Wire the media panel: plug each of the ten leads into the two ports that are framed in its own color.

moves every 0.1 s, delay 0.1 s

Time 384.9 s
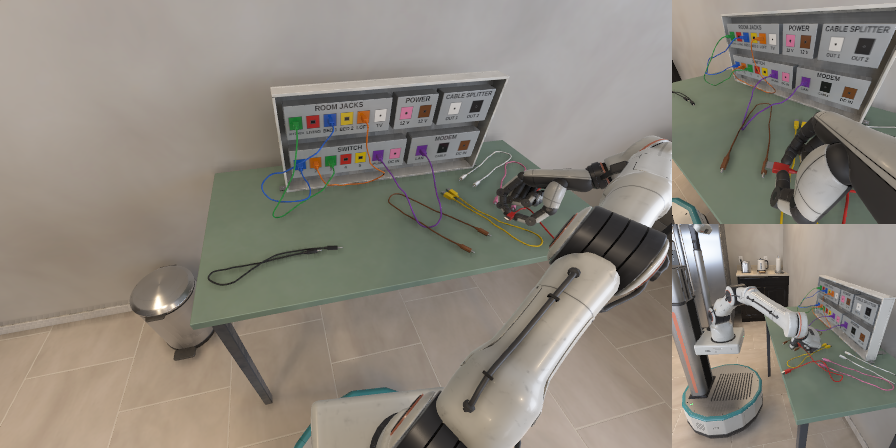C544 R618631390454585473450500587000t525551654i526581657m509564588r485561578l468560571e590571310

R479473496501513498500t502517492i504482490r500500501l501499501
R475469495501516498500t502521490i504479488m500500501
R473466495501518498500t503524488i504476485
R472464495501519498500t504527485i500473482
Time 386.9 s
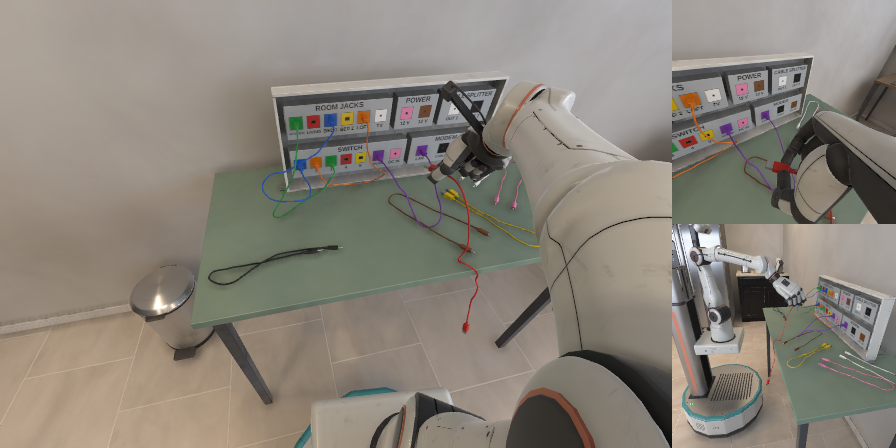C544 R555596390463587532568502573000t524552654i526581657m509564589r485561580l468559572e530534243

R473515503500512501500
R473515504499512501500
R472515504500512502500
R471516504500513502500
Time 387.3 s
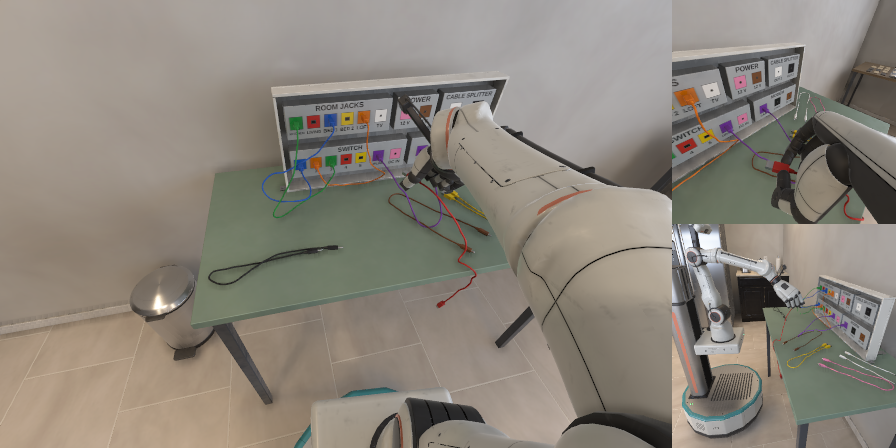C544 R543603392467586538580504560000t524552654i526581657m509564589r485561580l468559572e535534242

R470517504500514501500
R466519505500515501500
R462521506501517502500
R462520510501517502500
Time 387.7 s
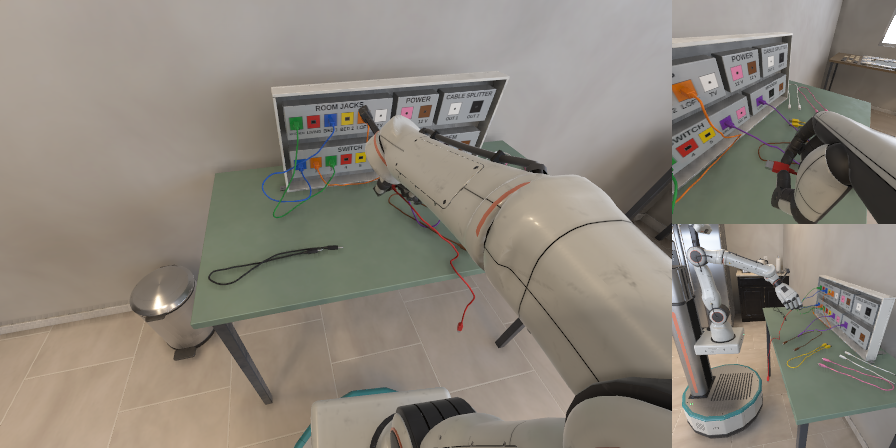C544 R529611394475586545591505541000t524552654i526581657m509564589r485561580l468559572e538532251

R465520514501514502500
R474517520500509502500
R486512525500504501500
R494508524
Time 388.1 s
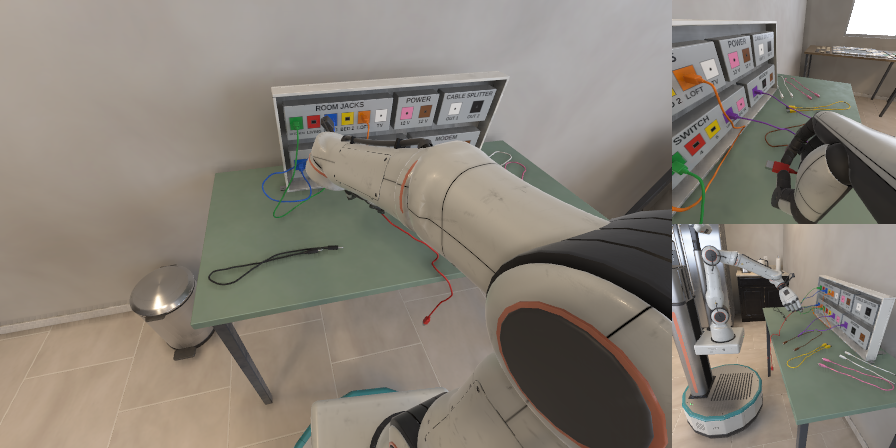C544 R516619402483585550597506523000t524552654i526581657m509564589r485561580l468559572e533532269

R498506518
R500503510
Rt507532481i507469478
R501498500t507528483i506472481m500501498r500501498l500501499
